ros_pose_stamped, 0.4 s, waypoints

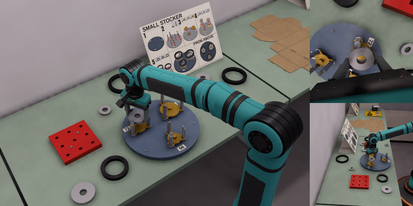R 530 284 901, 0 0 -100, 63 77 0, 71. Camera -428 429 1899, 70 -16 -69, -24 -97 -2
pose: {position: {x: 0.5297, y: 0.2841, z: 0.9013}, orientation: {x: -0.336, y: -0.942, z: 0.000, w: 0.000}}
gripper: {position: 0.0708}

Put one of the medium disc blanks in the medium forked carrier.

pose: {position: {x: 0.5300, y: 0.2834, z: 0.8572}, orientation: {x: -0.336, y: -0.942, z: -0.001, w: 0.000}}
gripper: {position: 0.0608}
